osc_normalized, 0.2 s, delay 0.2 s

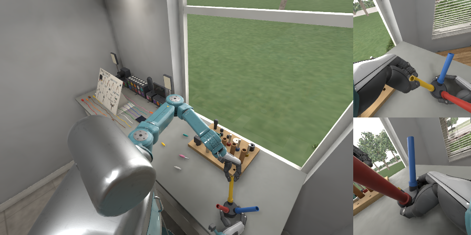R 458 156 17, -3 93 -37, 100 3 0, 60, tips 15 9 124, 24 85 126, 7 84 125. L 457 243 146, 1 -47 -88, -91 -37 19, 10, tips 16 -35 124, 24 -59 125, 6 -60 124. Base. Camera 286 -167 863, -11 75 -65, 99 9 -6

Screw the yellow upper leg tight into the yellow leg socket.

[0.000, 0.000, 0.000, 0.000, 0.000, 0.000, 0.05, 0.000, 0.000, 0.000, 0.000, 0.000, 0.000, 0.000, 0.000, 0.000, -0.005, -0.002, -0.005, -0.008, -0.182, -0.356, 1.00, 0.000, -0.023, -0.012, -0.001, 0.008, -0.005, 0.000, 0.000, 0.000, 0.000, 0.000, 0.000]
